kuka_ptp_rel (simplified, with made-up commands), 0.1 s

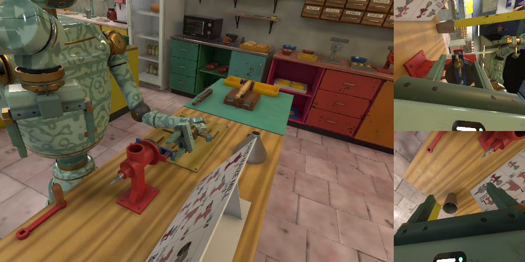R joints 136 58 -113 112 -104 114 -137, 410 -287 340, 0 0 -100, 50 87 0, 110. L joints 28 1 0 78 126 -109 -155, 489 39 153, 1 -100 1, -35 1 94, 55. Torso joints 373. Base. Camera 799 -523 622, -32 80 -51, 90 43 10

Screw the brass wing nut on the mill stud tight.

L: PTP_REL {A1 -0.03, A2 0.00, A3 0.00, A4 0.06, A5 0.00, A6 0.00, A7 0.02}
L: GRIP(59.2)
